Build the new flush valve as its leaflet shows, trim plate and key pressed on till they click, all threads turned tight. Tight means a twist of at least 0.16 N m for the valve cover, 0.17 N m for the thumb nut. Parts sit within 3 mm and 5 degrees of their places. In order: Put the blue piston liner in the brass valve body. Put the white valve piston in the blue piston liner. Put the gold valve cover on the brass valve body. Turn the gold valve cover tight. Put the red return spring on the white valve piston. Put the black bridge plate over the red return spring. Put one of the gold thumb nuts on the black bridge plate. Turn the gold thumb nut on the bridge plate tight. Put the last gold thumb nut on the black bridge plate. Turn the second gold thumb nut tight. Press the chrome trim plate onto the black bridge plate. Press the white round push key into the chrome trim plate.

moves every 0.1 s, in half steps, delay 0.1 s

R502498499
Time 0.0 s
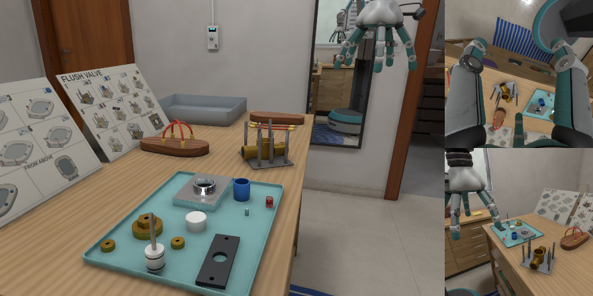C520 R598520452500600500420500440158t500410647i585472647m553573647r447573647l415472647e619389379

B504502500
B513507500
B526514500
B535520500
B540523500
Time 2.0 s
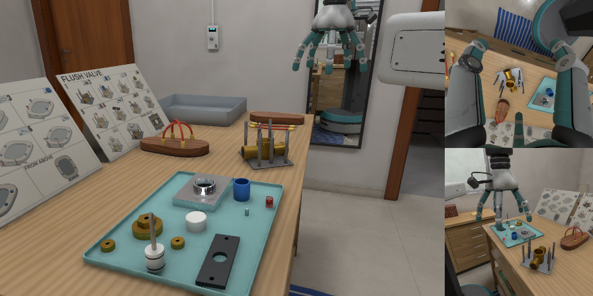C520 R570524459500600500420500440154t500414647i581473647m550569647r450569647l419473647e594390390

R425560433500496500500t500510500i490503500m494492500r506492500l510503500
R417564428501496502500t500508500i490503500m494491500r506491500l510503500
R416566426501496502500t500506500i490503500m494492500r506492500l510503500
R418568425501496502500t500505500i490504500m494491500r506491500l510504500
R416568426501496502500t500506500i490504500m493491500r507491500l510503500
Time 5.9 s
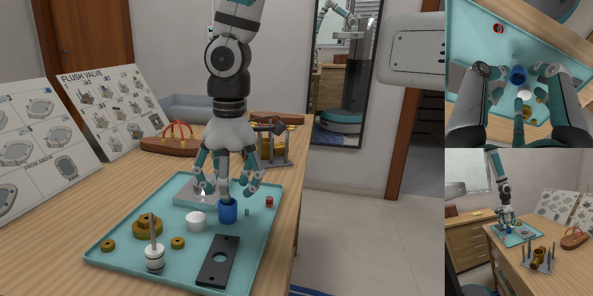C520 R504574386501600500426501432061t500461647i537488647m523531646r477531646l463488647e539416375

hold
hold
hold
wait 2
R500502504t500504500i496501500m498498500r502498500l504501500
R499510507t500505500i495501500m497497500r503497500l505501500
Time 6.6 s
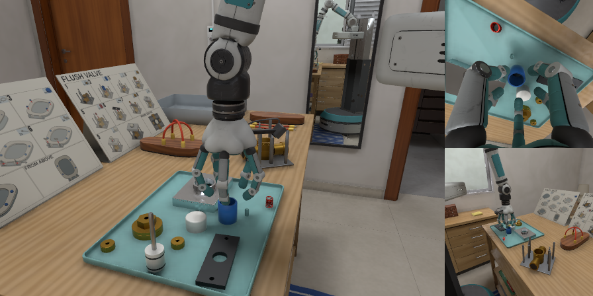C520 R504574386500600500426500432061t500461647i537488647m523531646r477531646l463488647e539416375

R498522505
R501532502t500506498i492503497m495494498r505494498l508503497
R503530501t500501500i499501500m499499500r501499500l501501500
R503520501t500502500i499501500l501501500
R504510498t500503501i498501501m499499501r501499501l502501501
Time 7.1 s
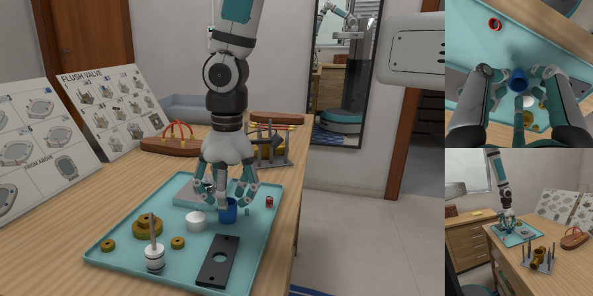C520 R503581387501600500426500432048t500468646i530490645m519526645r481526645l470490645e535422377

R504504498t500504501m498497501r502497501
Rt500505500i496501500l504501500
Rt500506500i496501500m497496500r503496500l504501500
Rt500506500i496501501m497495500r503496500l504501501
Rt500506500i496501500r503496500l504501500
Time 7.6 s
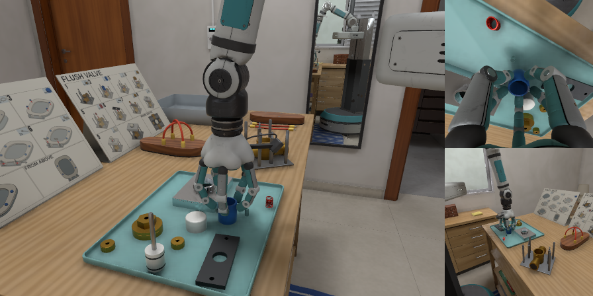C520 R503582387500600500426500432041t500473647i527491646m517524647r483524647l473491646e534423377

Rt500500499i495501500m500499500r500499500l505501500
Rt500505497i494502497m496495497r504495497l506502497
Rt500514493i484505492m489485491r511485491l516505492
Rt500521489i474508484m483477484r517477484l526509484
Rt500523488i472509482m481475482r518474482l529509482
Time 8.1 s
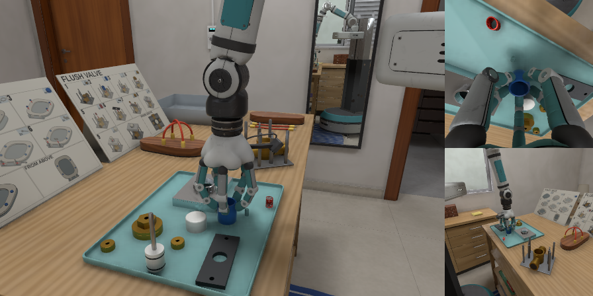C520 R503582387500600500426500432036t500476646i524492646m516522646r485522647l476492646e534423377

Rt500522488m482475482
R502496499i473509483
R502484499r517474482
R503470503
R512450521
R521438546
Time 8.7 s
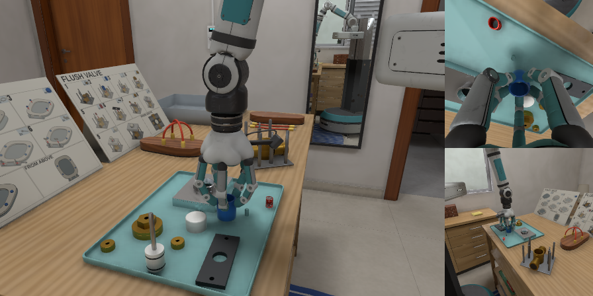C520 R503579387500600500426500432035t500477646i523493646m515521646r485522646l477492646e536421377

R530438576500498500500
R538446597500494500500
R541452609500494500500
R544458612500496500500r516474482l527510482
R544460612502496499500
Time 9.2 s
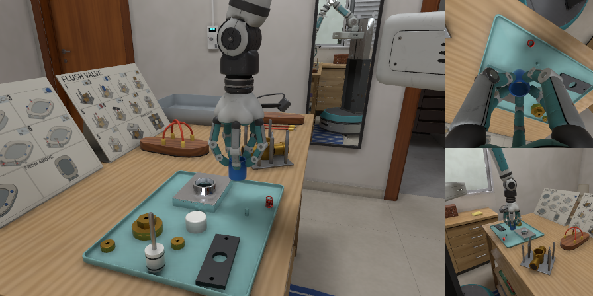C520 R511565408500600499429499430035t500477646i523493646m515521646r485522646l477492646e549410387

R544460612502494499500
R542458611502494499500
R542458613502494499500
R542460613
R544464612500496500500
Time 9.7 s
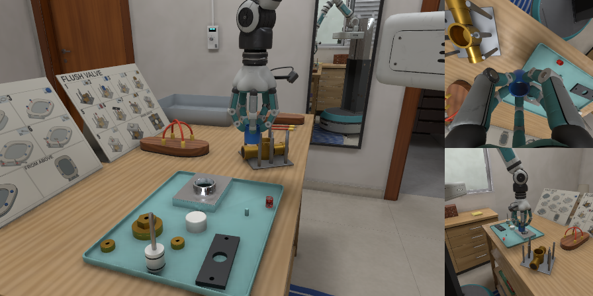C520 R522554438500600500432500427035t500477646i523493646m515521646r485522646l477493646e562407398

R543474610500494500500
R542490606
R534512590502496499500
R527532569i474510484m481476482r516473482l527510483
R518552545
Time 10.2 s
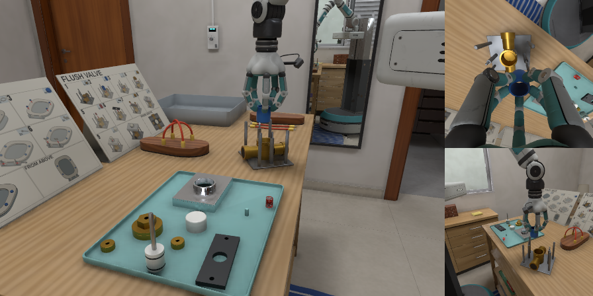C520 R532551466500600499435499424035t500477646i523493646m515521646r485522646l477493646e569411410

R512562525503498501500
R508554512
R503536503
R502516499
hold
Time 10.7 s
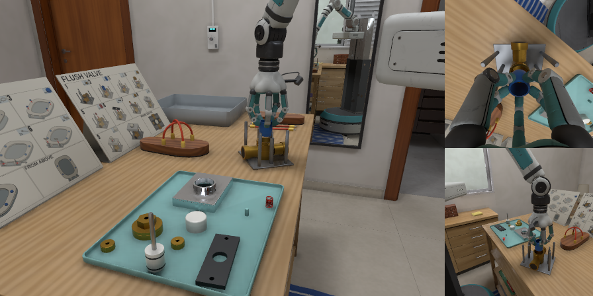C520 R534564473500600500436500423035t500477646i523493646m515522646r484522646l476492646e568421418

hold
hold
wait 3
R501504497
R501510497t500521489i474509484m482475482l527511483
R502512499
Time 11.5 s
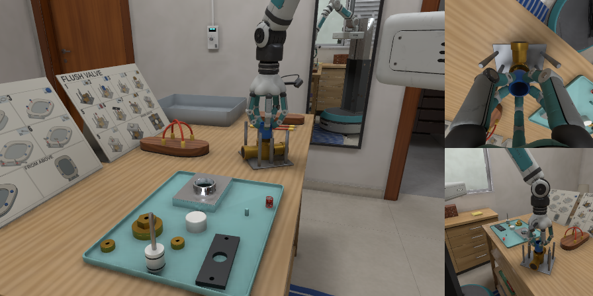C520 R534565473500600500436500423035t500477646i523493646m515522646r484522646l476492646e568422419

R502510499
R504510498
R504508498
hold
R502500499
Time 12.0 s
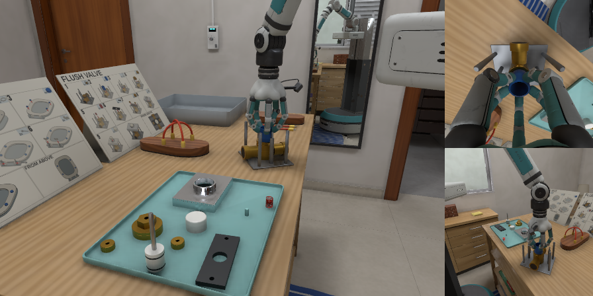C520 R534568473500600500436500423035t500477646i523493646m515522646r485522646l476493646e567424420

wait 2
R502510499
R502522499l527512483
R503536497
R503544497t500521488i473508483m483475483r518475483l528509483
R505550496
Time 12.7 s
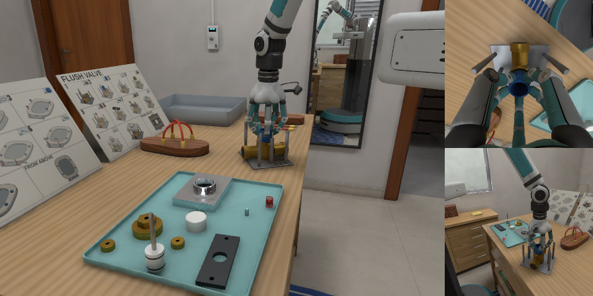C520 R534571473500600501436500423034t500477646i523493645m515521646r485522646l476493646e566426421

R504548494
R505528496
R503510497t500516491i479507488m486481488r513480488l522507488
R503502497t500506498i492503497m495493497r505493497l508502497
R503496497t500499500i500501500m499500500r500500501l500500501
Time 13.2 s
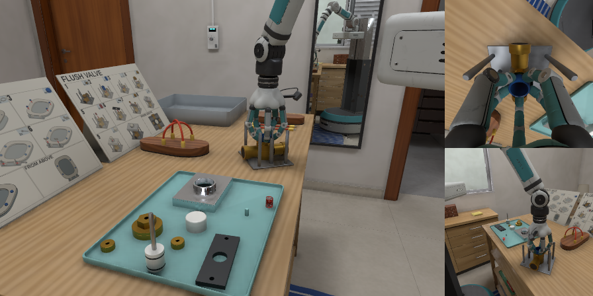C520 R534575473500600501436500423035t500477646i523492646m516521646r485522646l476492646e565429422

R501480497i500500499m500501500r500501500l499500500
R500466496t500500499i500500499r500500499
R500468496t500500499i500500499m500500499r500500499l500500499
Rt500496500i503499501m502502500r498502500l497499500
Rt500495500i504499501r497502500
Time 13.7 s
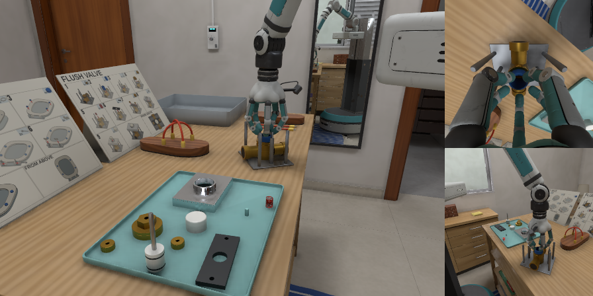C520 R534570472500600501436500423037t500475646i524492645m516522646r485523646l475492646e566425420

R503500501r498501500
Rt500498500r499500500
Ri502499500
Rt500503500i497501500m498498500r501497500l504501500
Rt500507500i494502500m496495500r504495500l505501500
Rt500509500i491503500m494492500r506492500l505502500
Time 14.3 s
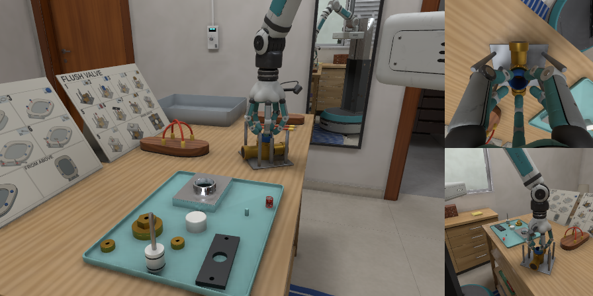C520 R534570472500600500436500423041t500472646i527491646m517523646r483524646l473492647e566425420

Rt500504500i496501500m497496500r503496500l505502499
Rt500504500i495501500m497496500r503496500l505502500
Rt500502499i497501498m498497498r502497498l504501498
Rt500509496i488504494m493490494r507489494l512504494
Rt500501500i499500500m499499500r501498500l502500500
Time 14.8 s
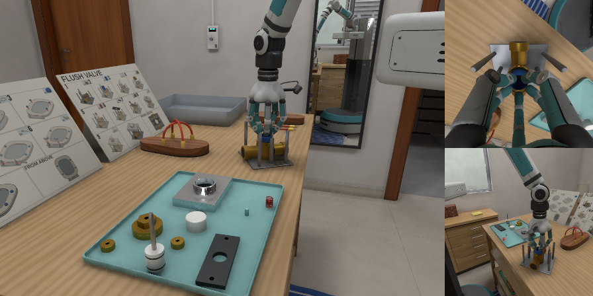C520 R534570472500600500436500423024t500480646i519494646m512516646r488517646l481494646e566425420

Rt500505498i492503497m495493497r505493497l508502497
Rt500496502i505498503m503504503r497504503l495498503
R502502499t500501500i498501499m499498499r502498499l502501499
R502510499t500497502i505498503m503504503r497504503l495499503
R504518498r498503502
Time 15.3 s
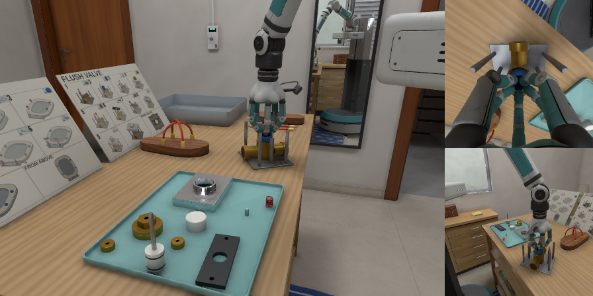C520 R534570472500600500436500423017t500483645i515495644m509513645r491513645l485495645e566425420

R503522497t500498501l497499502
R503530497t500497502i503499502
R504544494t500496502i504499502m503503502l497499501
R504550494t500495503i505498503r497503502l496498502
R503548492t500494503i506498503m504505503r497505503
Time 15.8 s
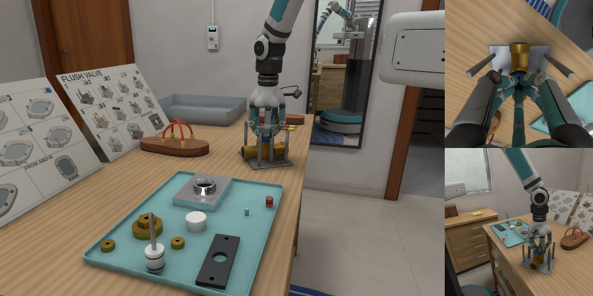C520 R534574473500600501436501423015t500484644i515495645m509512645r491512645l485495645e565428422

R503540492t500493504i507498503m505506504r496506503l494498503
Ri508498504m505507504r495506504
Rt500492505i509498504m505508504r495507504l493497504
R503532492496500500500t500491505m506509505r494507504l492497504
Rt500490505i510497504r493508504l491496504
Rt500489506i511497505m507510505r493508505
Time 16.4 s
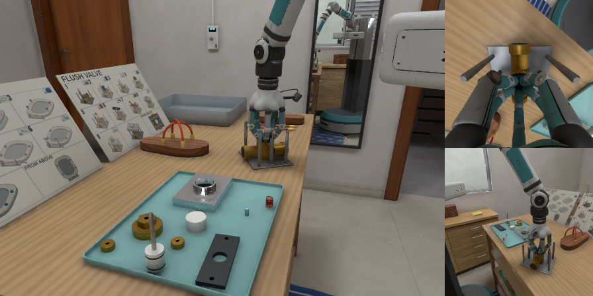C520 R534576473500600501436501423015t500485644i515495645m509513645r491513645l485496645e565430422

Rt500488506i512497505r493509505l490495505
R503522492t500487506i512496505m508511505r492509505l489495505
R502494495t500486507i513496505r492510505
R499464494t500486506i513496505m508511505r492510505l488495505
R493436485t500492504i507498503r495506503l493498503
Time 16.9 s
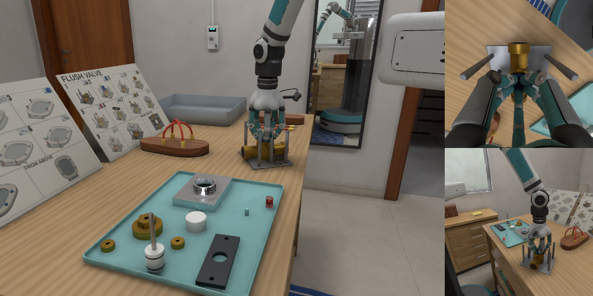C520 R534575472500600500436500423026t500479648i520493647m512517647r487516647l480493647e565429422

R484426461t500502498i499500499m499499499r501499499l501501498
R469440428t500503496i498501497m499498497r501499497l501501497
R454462404t500499496i501500497m500500497r500501497l498500497
R444478391t500494498i506498498m503505498r497506498l493498499
R441488386t500493499m504506499r496506499
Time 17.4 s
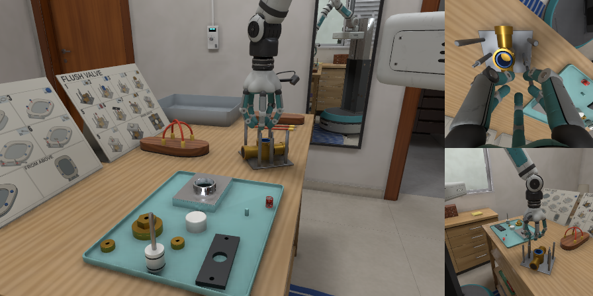C520 R527561459500600500436500423036t500474647i525492647m516521647r484521647l475492647e564416411

R443494385m503504500
R445494384
R443494385
R443494385
R443492385
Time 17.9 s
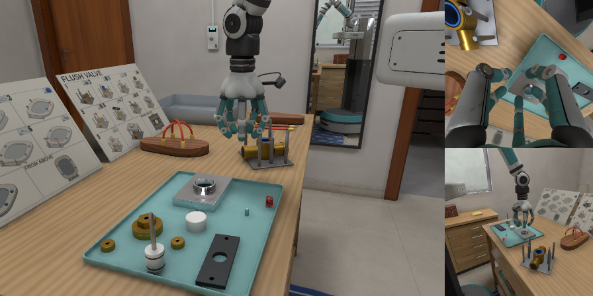C520 R511558428500600500436500423049t500467646i531490647m519526647r481527646l469490647e555410395

R443492385
R445494384
R446494386
R444492387
R443492385
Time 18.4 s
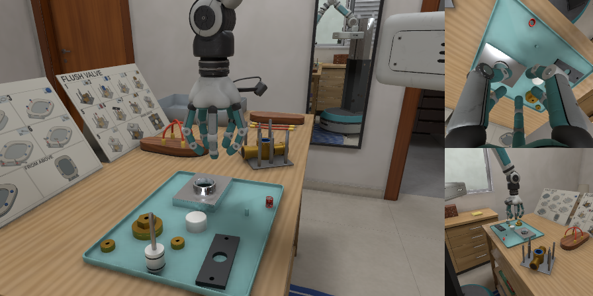C520 R496557398500600501436501423050t500467646i531490647m519526647r481527646l469490647e547408378

R443492385
R443494385
R444496387
R447500394
R457510410
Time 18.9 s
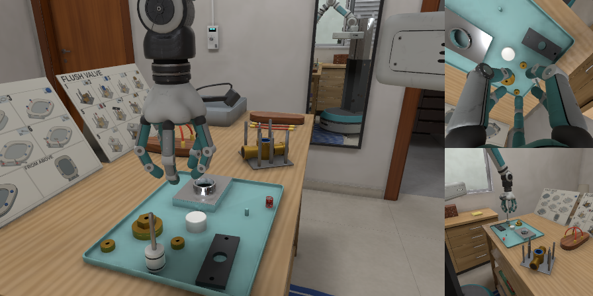C520 R480556367500600500436501423050t500467646i531490647m519526647r481527646l469490647e540411361

R469522433
R483528462
R493524485
R501512497
hold
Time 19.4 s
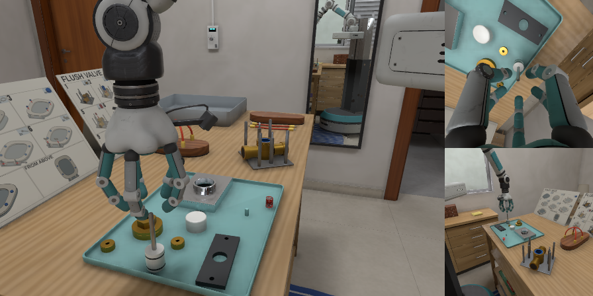C520 R472561352500600500436500423050t500467646i531490647m519526647r481527646l469490647e535418353

hold
hold
hold
R503512501t500502500i497501500m498498500r501498500l503501499
R503530503i497501499m498497499r502498499l504502498
R503548503t500508497i488504495m492489495r507490496l513505495
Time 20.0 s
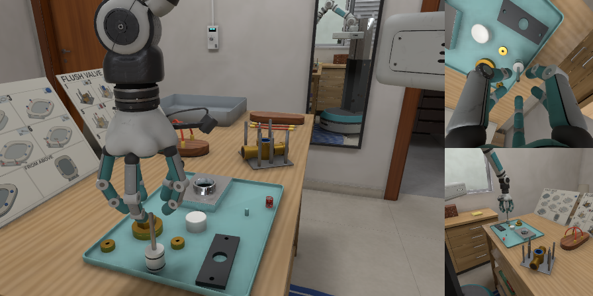C520 R472563352500600500436500423049t500467646i531490647m519526647r481526646l469490647e534418353

R503560501t500502500i499500500m499499500r501499500l501501500
R504568500t500504499i495502499m497496499r503496499l504501499
R502566499t500510496i487504494m492489494r508489494l512503494
R502552499t500499501i501499501m501501501r499501501l499499501
R502536499t500497502r497504503l496499503
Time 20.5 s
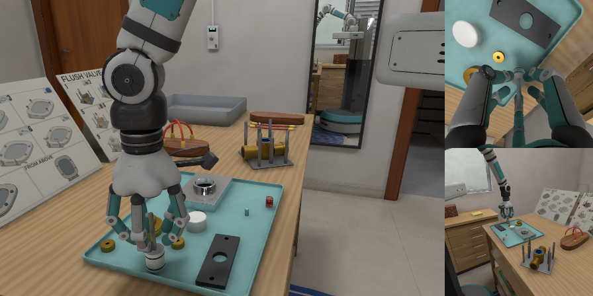C520 R472579352500600500436500423032t500475644i522493644m513519644r486519644l478493644e527430354

R504520500t500497504i505498505m503504505r497504505l495499505
Rt500502501i504499502m500500502r500500502l500500502
Rt500505500m498497501r503497500l504501500
R502498499t500506500m497496500r503496500l505501500
Rt500505500m497496500r503496500l505501500
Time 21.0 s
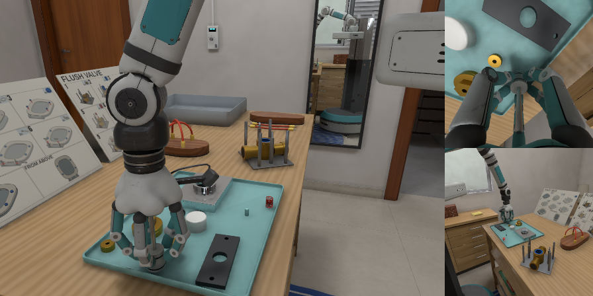C520 R472584352500600500436500423033t500475647i525492646m514519647r485520647l478493647e525434354

Rt500501500i501500500m500499500r503496500l499500500
Rt500502499i499500500m498497499r501498499l502501499
Rt500510495i488504495m491488493r507490493l513505493
Rt500518490i478507488m485480485r513482486l524508486
Rt500523486i473509483m481475479r517477481l529510480
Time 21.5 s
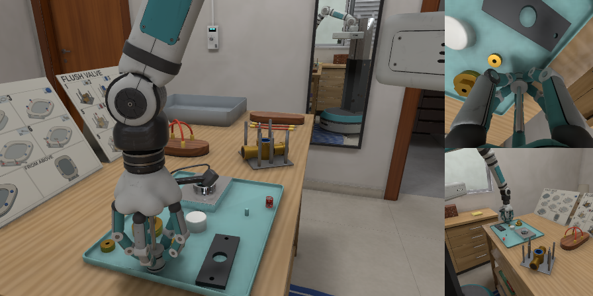C520 R472584352500600500436500423026t500478647i522493645m513517647r488517646l481493646e525434353

R503496501t500522487i477507485l527509481
R504484500i478507487r515478483
R505470502t500516492i485505492m486482487r511483489l520506488
R513454518t500515493i486504493r511484490l519506489
R524444544t500515492m486483487
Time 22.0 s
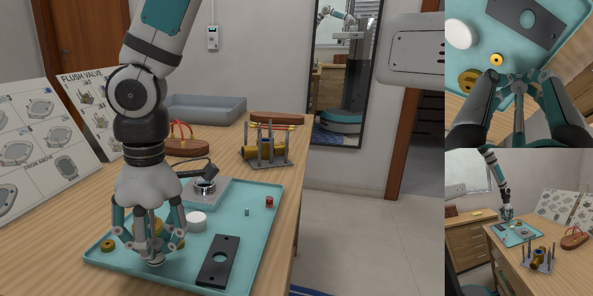C520 R473581353500600500436500423025t500479646i521493644m513517647r489516646l481494646e526432354

R538448573
R549460594t500517491i484505491m485482486r512483488l521507487
R556470604t500519489i481506489m483479484r513481486l523507485
R558474608t500521488i479507487m482477481r515479484l526508483
R558478608t500521487i478507486m481476480r515478482l527509481
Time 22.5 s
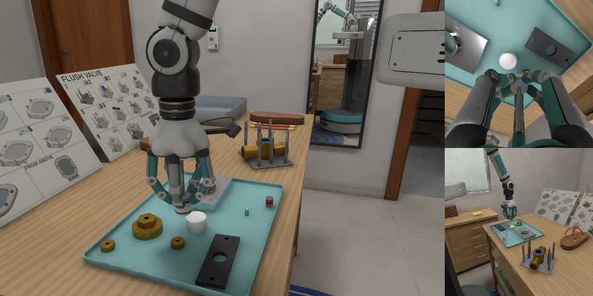C520 R484570375500600499436499423025t500479646i521493644m512517647r489516646l481494646e534420365

R558478608t500519489i481506489m483479483r514480485l524508484
R560476607t500520488i479506487m482477481r515479484l526508483
R560476607t500521488i478506487m481476480r515478483l527508482
R558476608
R558478608
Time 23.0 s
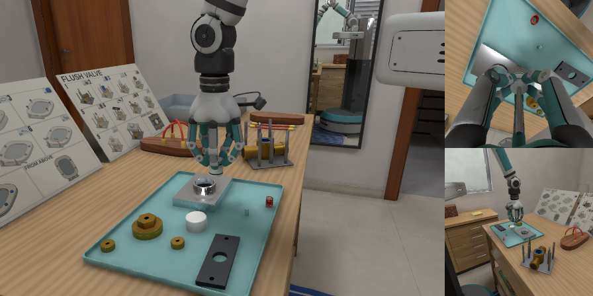C520 R500564407500600499436499423025t500479646i521493644m512517646r489516646l481494646e546412385

R558476608
R557476606
R557476606
R558478608
R558478608
